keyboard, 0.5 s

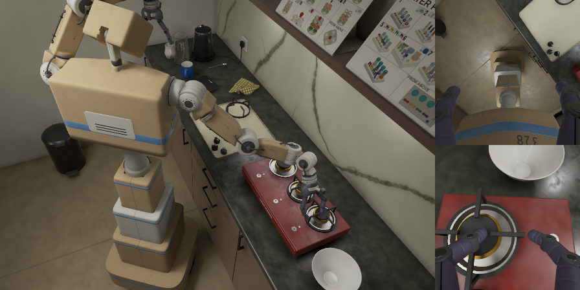R 449 1194 770, 23 82 -52, -91 0 -40, 55, tips 0 -36 146, 0 36 147. L -258 736 1370, 0 100 0, 97 0 -23, 126, tips 0 75 146, 0 -74 147. Base. Camera 1333, 2 72 70, 100 -3 0

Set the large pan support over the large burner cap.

R> d1 r17 w7 q1 z2 thumb 0 -1 1
